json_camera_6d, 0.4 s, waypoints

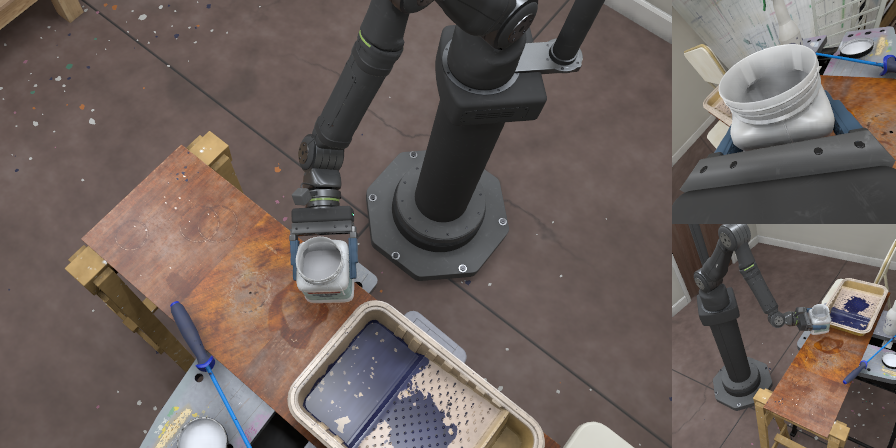R -21 91 1266, 3 99 -12, -99 5 14, 94. Camera 1350, 1 -39 -92
{"arm": {"position": [-0.021, 0.091, 1.266], "rotation": [-0.145, -0.116, -0.983, -0.989, 0.048, 0.140], "gripper": 0.094}}

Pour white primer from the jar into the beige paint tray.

{"arm": {"position": [0.047, 0.145, 1.226], "rotation": [-0.355, -0.071, -0.932, -0.921, 0.196, 0.336], "gripper": 0.083}}
